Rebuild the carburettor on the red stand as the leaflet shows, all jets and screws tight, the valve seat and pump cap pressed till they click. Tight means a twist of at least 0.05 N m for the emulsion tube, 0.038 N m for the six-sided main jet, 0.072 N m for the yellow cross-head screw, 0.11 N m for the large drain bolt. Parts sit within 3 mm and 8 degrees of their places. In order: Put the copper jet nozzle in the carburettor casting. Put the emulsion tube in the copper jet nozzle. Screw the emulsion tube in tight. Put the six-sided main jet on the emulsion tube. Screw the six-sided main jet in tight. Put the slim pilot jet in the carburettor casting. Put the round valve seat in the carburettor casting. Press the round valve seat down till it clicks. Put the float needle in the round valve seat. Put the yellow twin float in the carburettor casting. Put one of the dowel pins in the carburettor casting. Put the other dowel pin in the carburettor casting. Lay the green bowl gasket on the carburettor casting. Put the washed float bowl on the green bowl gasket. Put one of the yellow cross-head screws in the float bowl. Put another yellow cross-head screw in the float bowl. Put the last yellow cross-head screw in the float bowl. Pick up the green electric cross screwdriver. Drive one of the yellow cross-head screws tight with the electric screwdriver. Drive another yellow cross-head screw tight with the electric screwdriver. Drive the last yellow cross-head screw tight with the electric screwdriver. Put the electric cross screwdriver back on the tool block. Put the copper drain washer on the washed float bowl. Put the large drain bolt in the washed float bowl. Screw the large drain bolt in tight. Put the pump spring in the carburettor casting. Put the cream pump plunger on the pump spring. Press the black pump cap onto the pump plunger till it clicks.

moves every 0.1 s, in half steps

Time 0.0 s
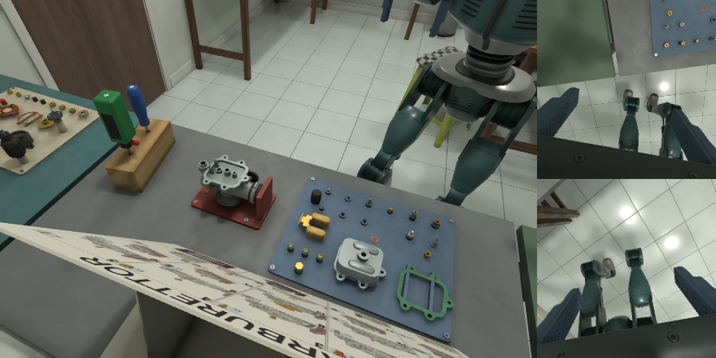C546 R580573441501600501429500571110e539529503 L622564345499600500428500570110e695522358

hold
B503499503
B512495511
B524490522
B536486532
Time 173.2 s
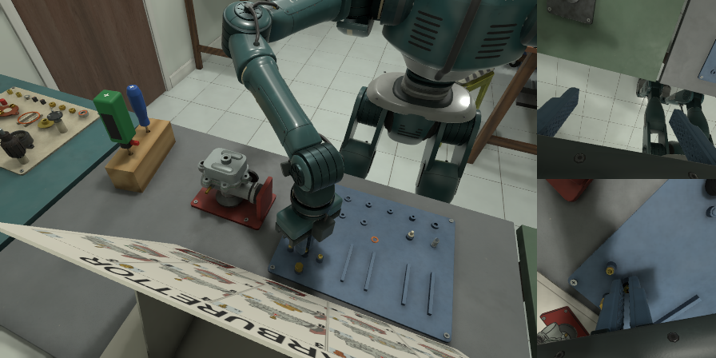C546 R516634335499600500580500559008e490559401 L660565329499600500407500537110e718541365

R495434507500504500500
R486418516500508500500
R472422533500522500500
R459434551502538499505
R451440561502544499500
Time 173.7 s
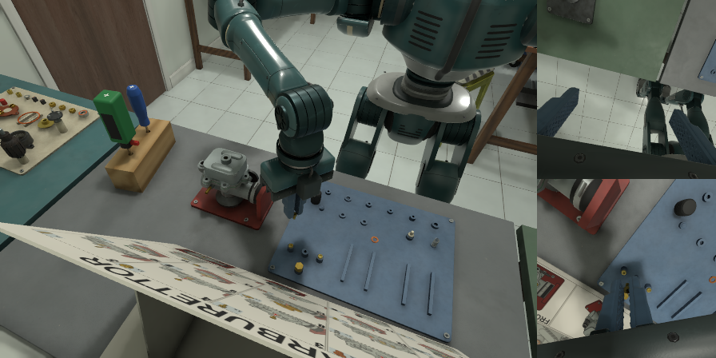C546 R508614343499600500591500541008e483550411 L660565329499600500407499537110e718541365

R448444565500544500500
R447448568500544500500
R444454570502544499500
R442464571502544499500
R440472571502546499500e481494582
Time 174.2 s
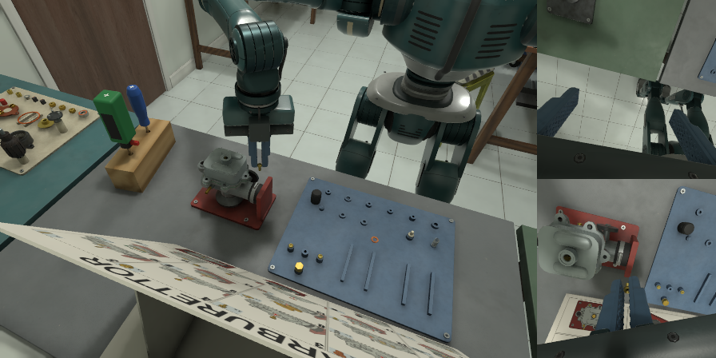C546 R493602362500600500600500500008e475546432 L660565329499600500407499537110e718541366

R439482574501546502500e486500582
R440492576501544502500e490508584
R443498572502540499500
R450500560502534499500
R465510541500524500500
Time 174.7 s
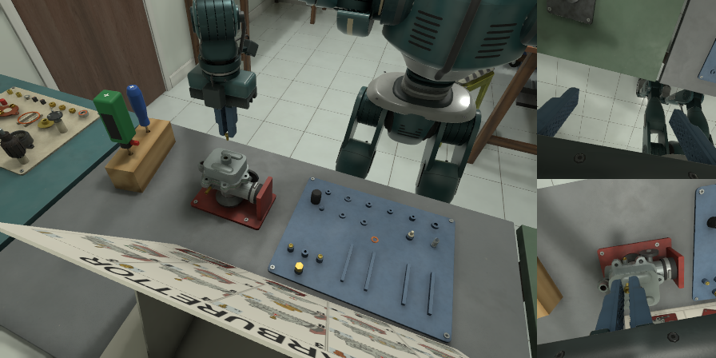C546 R478600380500600501593500463008e472548453 L660565330499600500407499537110e718541366

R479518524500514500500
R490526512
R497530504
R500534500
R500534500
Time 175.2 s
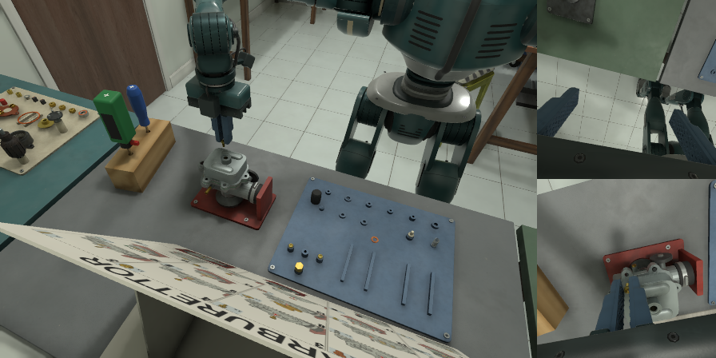C546 R476608383500600501592500460008e472551457 L660565329499600500407499537110e718541366

R500528500
R500522500
R500512500
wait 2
R500500500
R498504501499500503500
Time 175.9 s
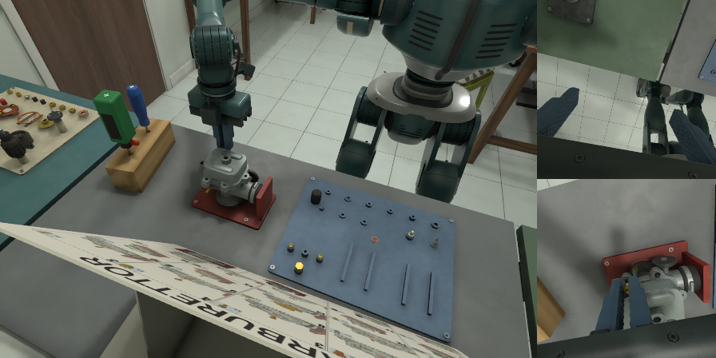C546 R476612383500600501592500460008e472552457 L660565329499600500407500537110e718541366

R498506501
R499506503
R500504500
R500504500
hold
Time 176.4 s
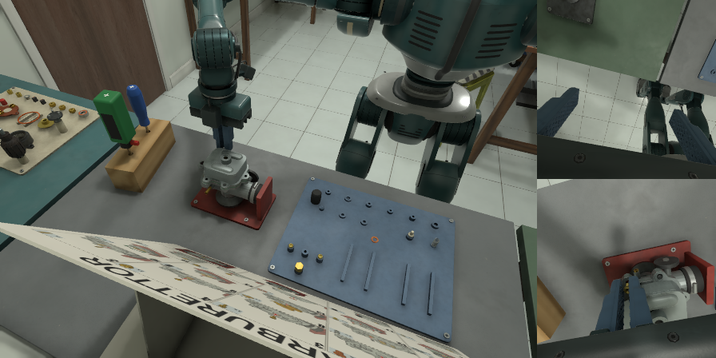C546 R476613383499600501592501460008e472552457 L660565329499600500407500537110e718541366

hold
R500502500
hold
hold
R500502500
hold
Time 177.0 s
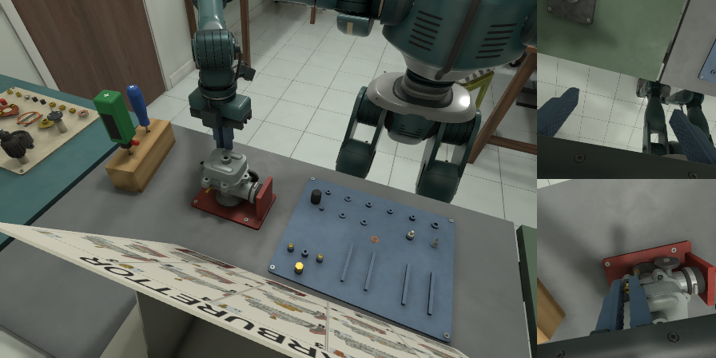C546 R476614383499600501592501460008e472552457 L660565329499600500407500537110e718541366

R500502500
hold
R500502500
hold
hold
R500502500
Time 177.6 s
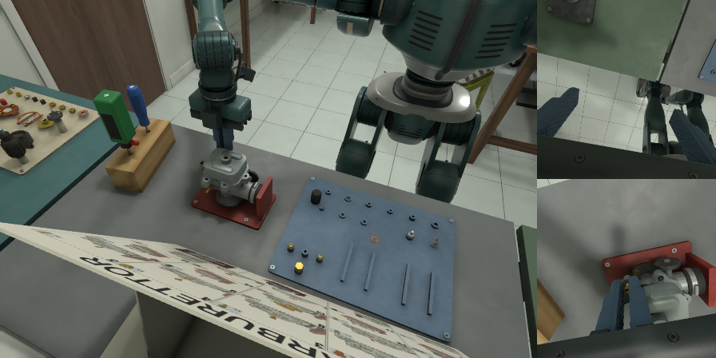C546 R476614383499600501592501460008e472552457 L660565329499600500407500537110e718541366

hold
hold
R500502500
hold
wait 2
R500502500
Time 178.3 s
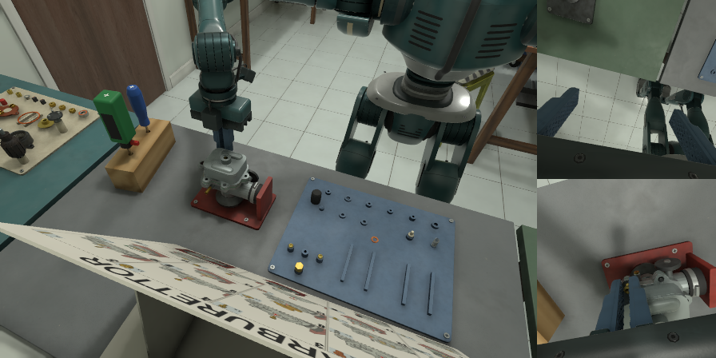C546 R476615383499600501592501460008e472552457 L660565329499600500407500537110e718541366

hold
R500502500
hold
R500502500
hold
R500502500
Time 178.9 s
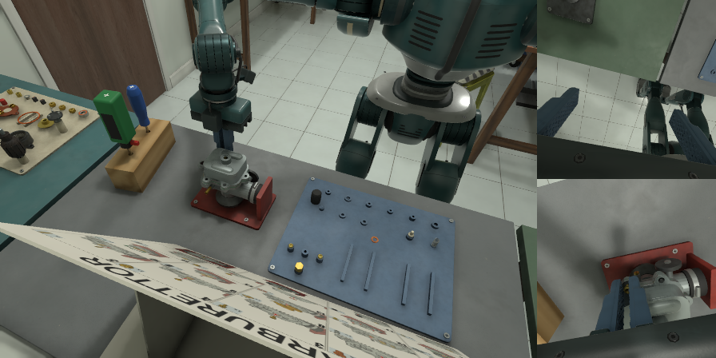C546 R476616383499600501592501460008e472553457 L660565329499600500407500537110e718541366

R500500500
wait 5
R500500500500500500510
R500500500500500500505
hold
hold
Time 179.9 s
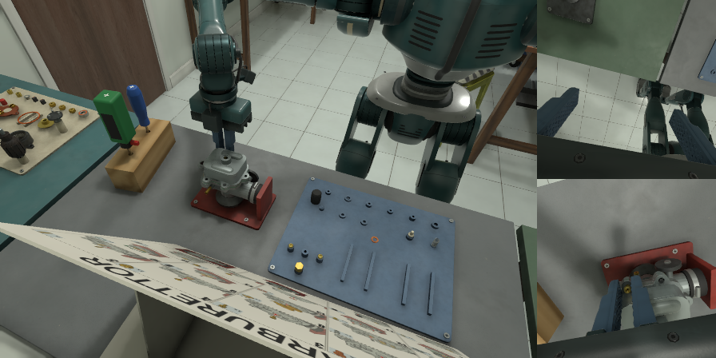C546 R476616383499600501592501460013e472553457 L660565329499600500407500537110e718541366

hold
hold
R500480500
R502458499
R510440488500494500500
R525438474500484500500
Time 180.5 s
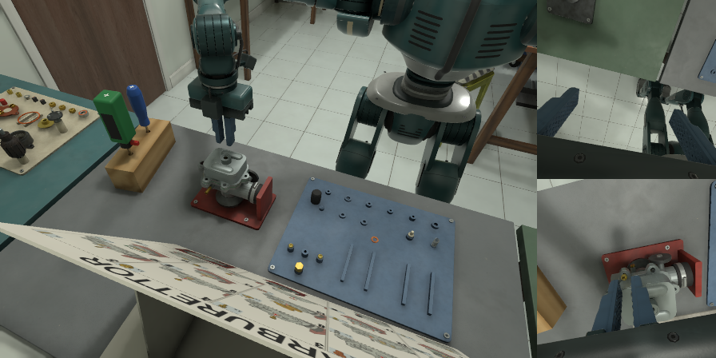C546 R478606381499600500593501463013e472551456 L660565330499600500407500537110e718541366

R546464449500470500500
R563496429500458500500
R569514419500452500500
R571520420500450500503e513488408
R571526423500452500500e519492407
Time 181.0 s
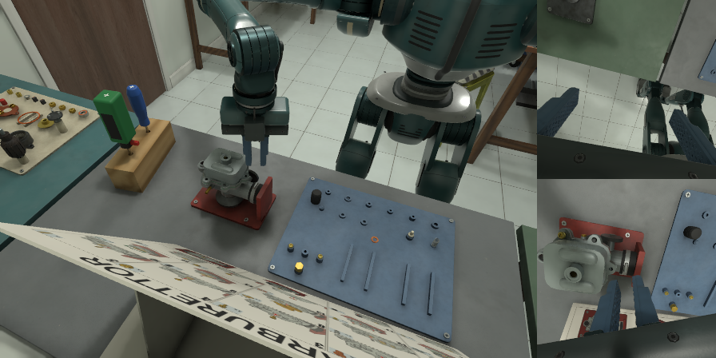C546 R495606362499600500600501504016e473547436 L660565329499600500407500537110e718541365

R569530424500452500495e525500408
R569536424499450498500e530508410
R567538425499452498500
R567540425500452500500
R565540426500452500500
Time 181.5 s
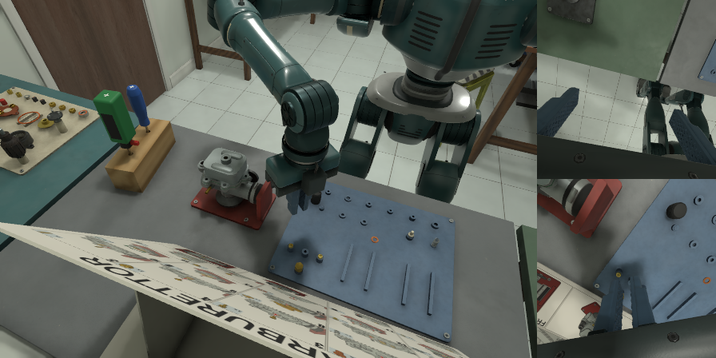C546 R514617341499600501588500548011e483550411 L660565329499600500407500537110e718541365

R560540433500456500500
R553540441497460499500
R536540457497472499500
R519542476498486501500
R506538490
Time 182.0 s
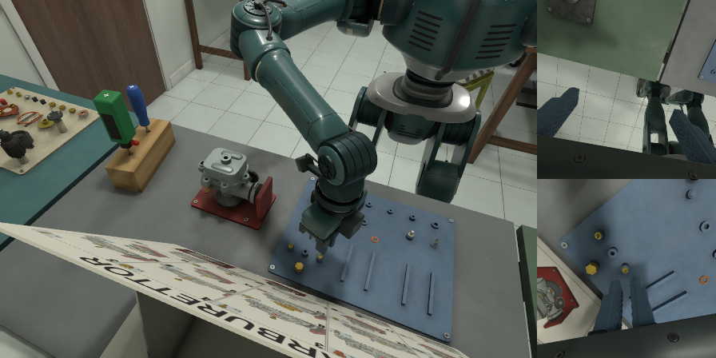C546 R524628330499600501572500569011e494556397 L660565329499600500407500537110e718541365

R501526497
R500514500
hold
hold
hold
R498510501502500499500
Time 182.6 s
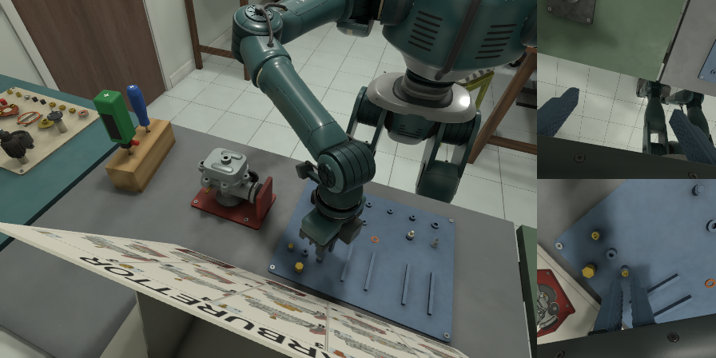C546 R524630330499600500572500569011e495558396 L660565329499600500407500537110e718541365

R497522499
R499524498
R500518500
R501510502
R500504500
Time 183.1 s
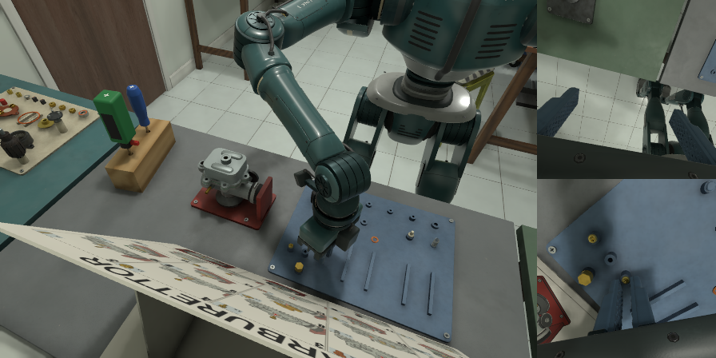C546 R524635330500600501572500569011e495561396 L660565329499600500407499537110e718541365

hold
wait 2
R500502500
R500504500
R500506500
hold
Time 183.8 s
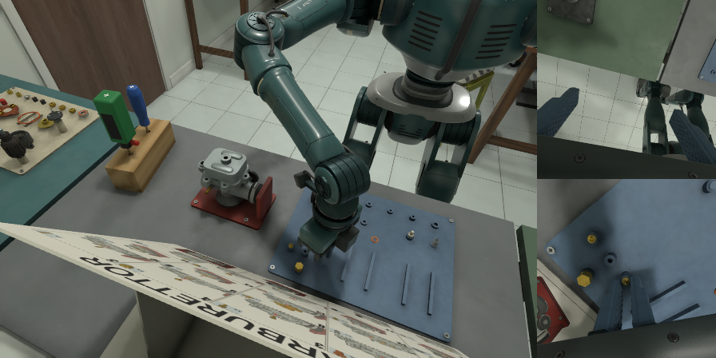C546 R524636330500600501572500569011e495561395 L660565329499600500407499537110e718541365

R500504500
R500504500
R500504500
hold
R500500500
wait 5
R500500500500500500497
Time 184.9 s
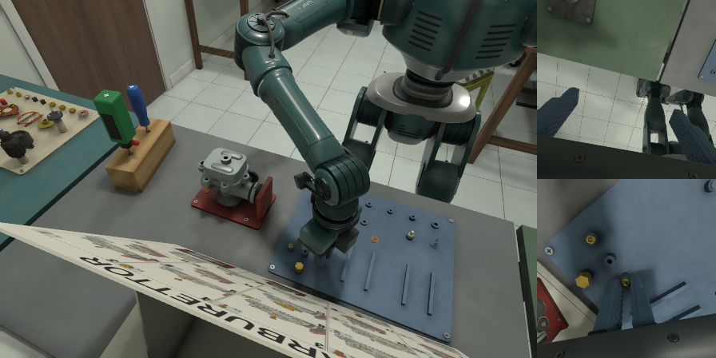C546 R524637330500600501572500569011e496562395 L660565329499600500407499537110e718541365

hold
hold
R500500500500500500497
hold
hold
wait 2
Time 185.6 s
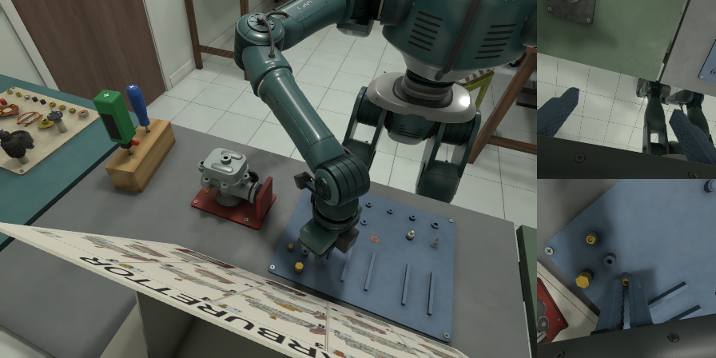C546 R524637330500600501572500569008e496562395 L660565329499600500407500537110e718541365

R500482500
R498460501
R496434505
R489416513500496500500
R474412527500490500500
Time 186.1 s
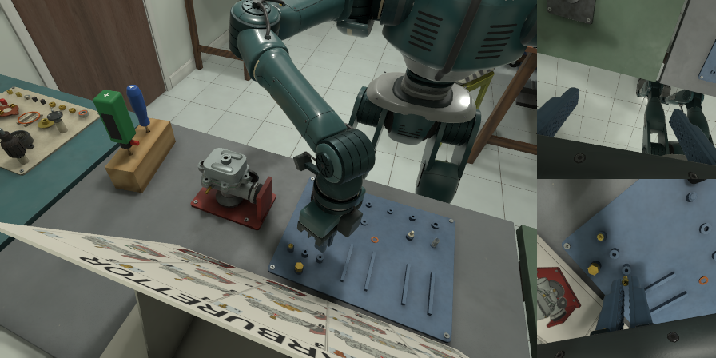C546 R523623331500600501571500570008e493555398 L660565329499600500407499537110e718541365

R460420541500484500500
R452426547500480500500
R446432553502480499500
R441446560502480499500
R436460564500480500500
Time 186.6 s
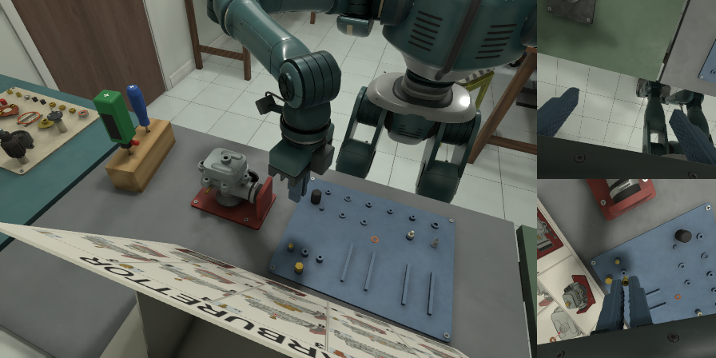C546 R509604344500600500558500581008e482547414 L660565329499600500407499537110e718541365

R433476571500480500500
R431486572502480499500
R436496564502482499500e477502573
R444502556500486500500e484498565
R460510541501490502500e489506548
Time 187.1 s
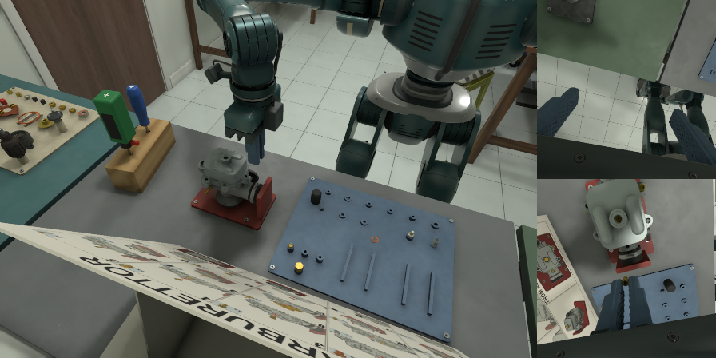C546 R492600362501600500543500590008e474547435 L660565329499600500407499537110e718541365

R474518524503492501500
R488526511502496499500
R496532505
R500532500
R500532500
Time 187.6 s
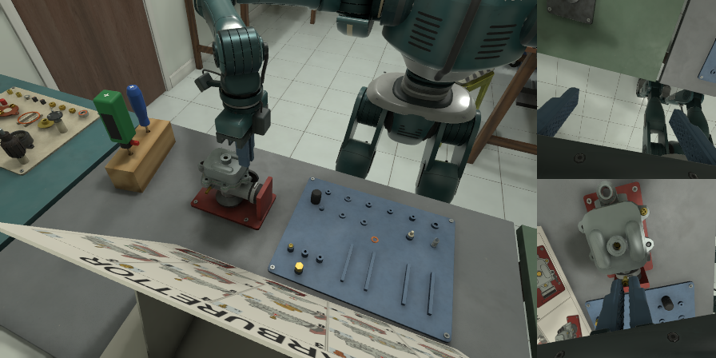C546 R488607366501600501540499592008e473550438 L660565329499600500407499537110e718541365

R500528500
R500524500
hold
hold
R500500500
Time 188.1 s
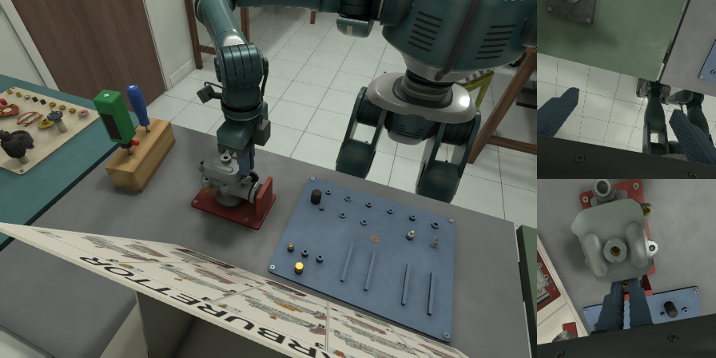C546 R488612366501600501540499592008e473552438 L660565329499600500407500537110e718541365

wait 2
R500502500
R502506499
R500506500
R500504500
hold
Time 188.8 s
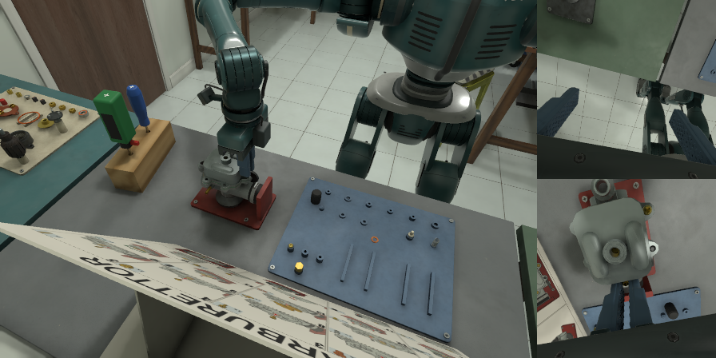C546 R488613366501600501540499592008e473552438 L660565329499600500407500537110e718541365

R500502500
R500502500
R500502500
R500502500
hold
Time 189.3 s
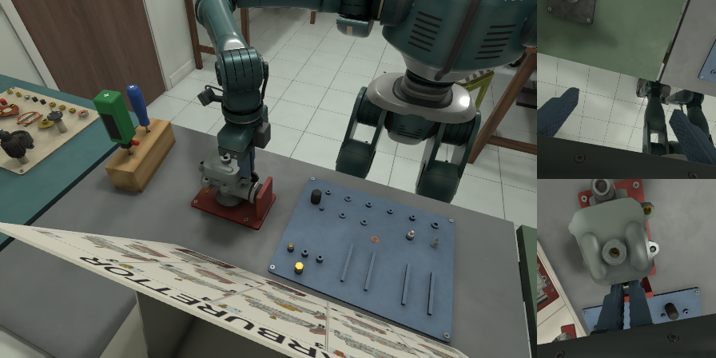C546 R488614366501600501540499592008e473552438 L660565329499600500407500537110e718541365

R500502500
hold
hold
R500502500
hold
hold
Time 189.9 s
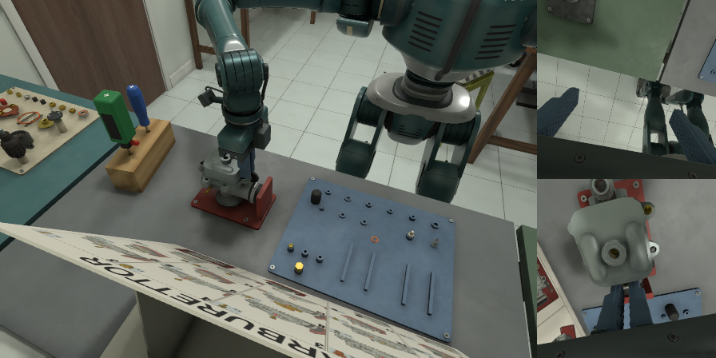C546 R488615366501600501540499592008e473553438 L660565329499600500407500537110e718541365

R500502500
hold
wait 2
R500502500
hold
R500502500
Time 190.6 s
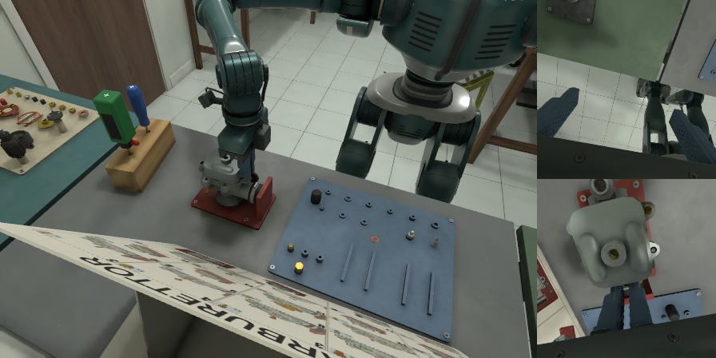C546 R488615366501600501540499592008e473553438 L660565329499600500407500537110e718541365

hold
R500502500
hold
hold
R500500500
hold
hold
hold
hold
hold
R501500502
hold
R500500500
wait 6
R501500502
hold
R500500500
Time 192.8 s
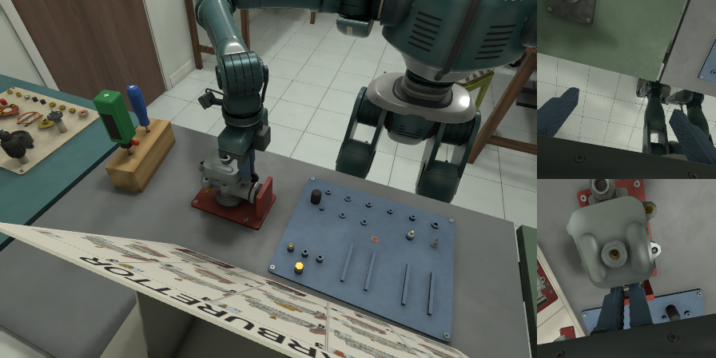C546 R488615366501600501540499592008e473553438 L660565329499600500407499537110e718541365

hold
hold
hold
hold
hold
R500500500500500500504
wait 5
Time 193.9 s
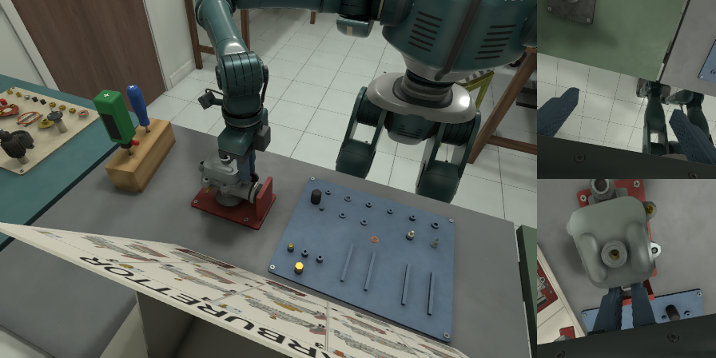C546 R488615366501600501540499592012e473553438 L660565329499600500407500537110e718541365

R500480500
R502460499
R508442489498492501500
R517438476501482502500
R534462449501466502500
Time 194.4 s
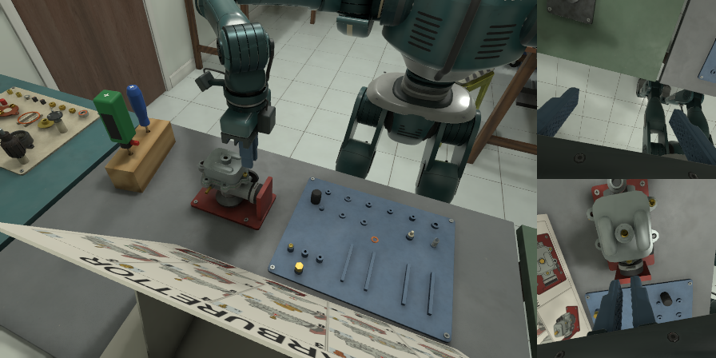C546 R491603361500600501531500595012e473549435 L660565330499600500407500537110e718541365

R550496427500450500500
R555516420500444500500
R552526421500442500500
R545546434500442500500
R536564448498444501500e528518445
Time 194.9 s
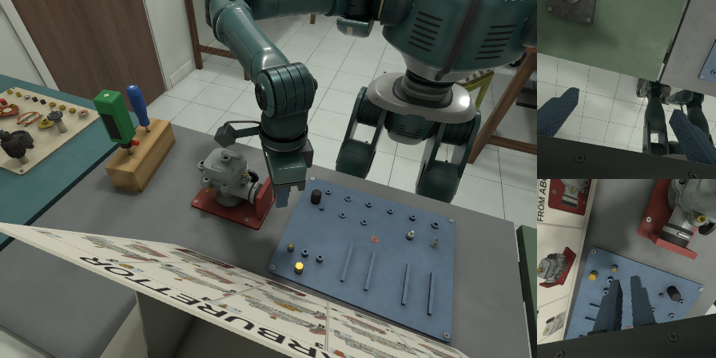C546 R505611342500600501478499598012e481551414 L660565329499600500407500537110e718541365

R526574459498448501500e524524456
R518572470498454501500
R511562483498472501500
R505550493500490500500
R503538496
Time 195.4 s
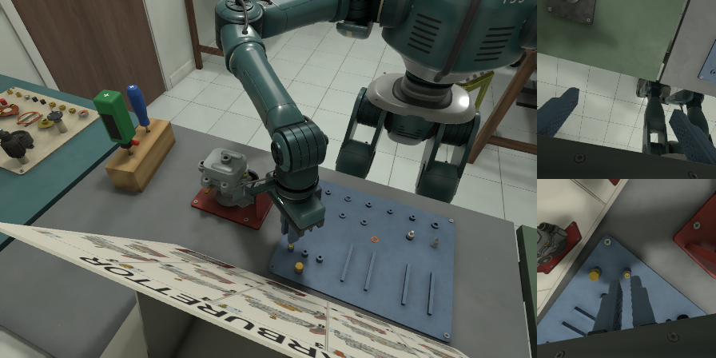C546 R509628336499600501452499588012e486558406 L660565329499600500407500537110e718542365

R501528497
R500514500
hold
hold
R498514501
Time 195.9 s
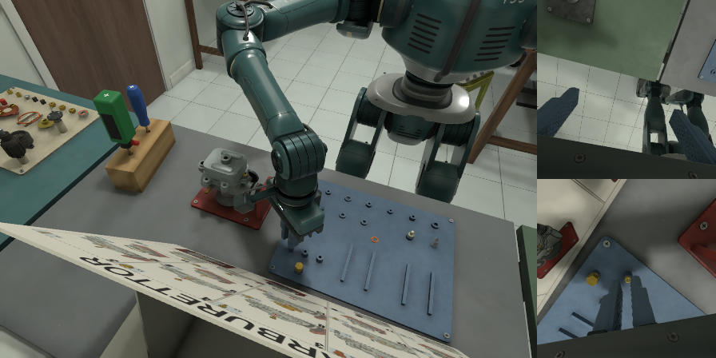C546 R509631336499600501452499588012e487560405 L660565329499600500407500537110e718542365

R499526503
R499528503499498498500
R500520500
R500512500
R500504500
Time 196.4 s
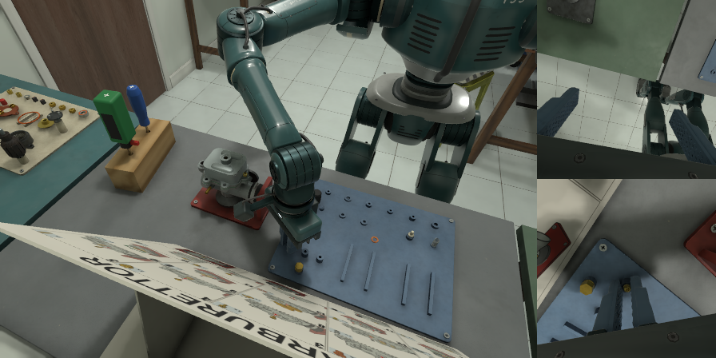C546 R509636336500600500451500587012e487563405 L660565329499600500407499537110e718542365

hold
hold
R500502500
R500504500
R500506500
R500504500
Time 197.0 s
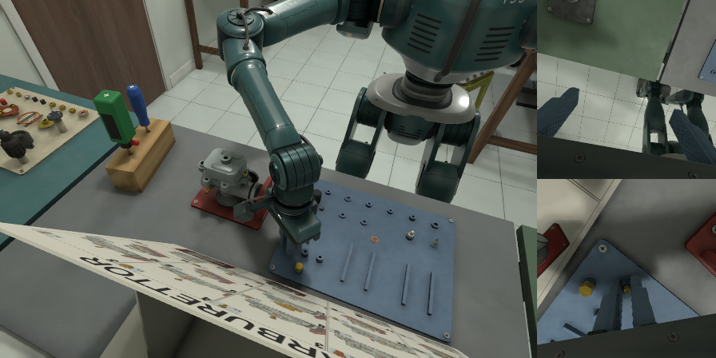C546 R508637336500600500451500587012e487563405 L660565330499600500407499537110e718542365

R500504500
R500500500
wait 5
R500500500500500500497
hold
R500500500500500500497
R502500499498500501497
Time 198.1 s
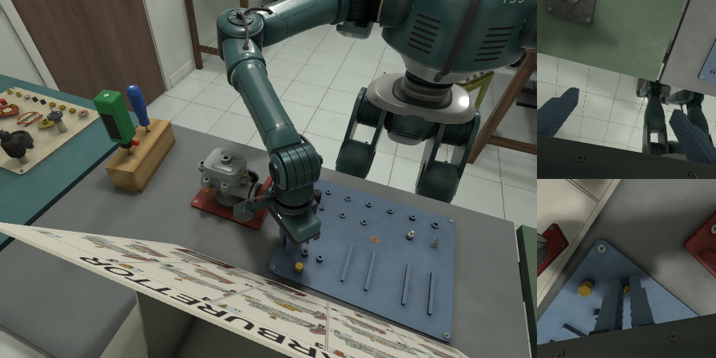C546 R508637337500600500451500587010e487563405 L660565330499600500407500537110e718542365

hold
R502500499500500500500
hold
hold
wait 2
R500480500
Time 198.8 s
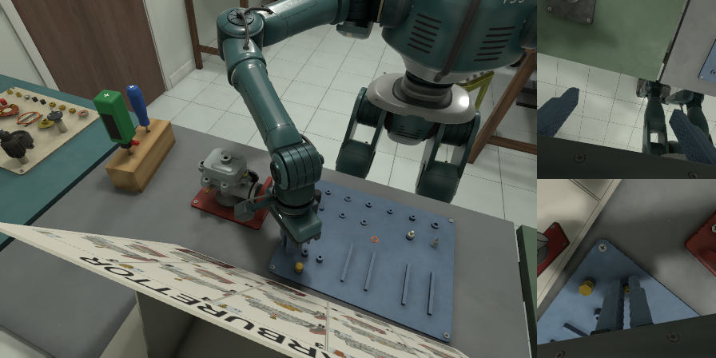C546 R509637336500600500451500587008e487563405 L660565329499600500407499537110e718542365

R498454501
R489426506500496500500
R478408514500488500500
R461404525500478500500
R446412535500470500500
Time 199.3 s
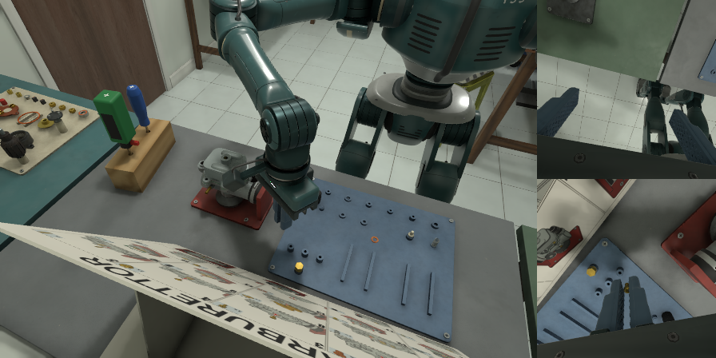C546 R504617339500600500444500583008e483554411 L660565329499600500407499537110e718542365

R434424543500464500500
R426436549503462501500
R418452554503462501500
R414470556503464501500
R412486557500466500500
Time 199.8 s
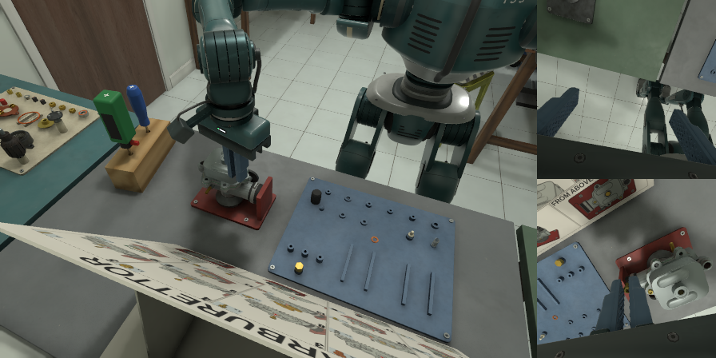C546 R483601353500600501419500558008e476550427 L660565329499600500407499537110e718542365

R418496551500468500500e486500555
R434506543503474501500e492496540
R455512530501482502500e494502523
R476522515
R489532506500498500500
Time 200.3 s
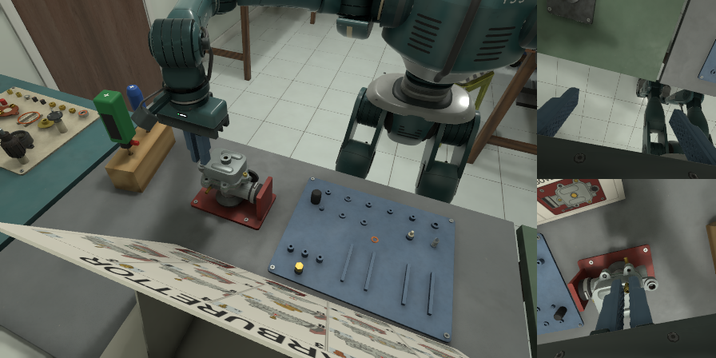C546 R467603363500600501409500541008e473551437 L660565330499600500407499537110e718542365

R496536502
R500536500
R502532499
R500524500
R500514500
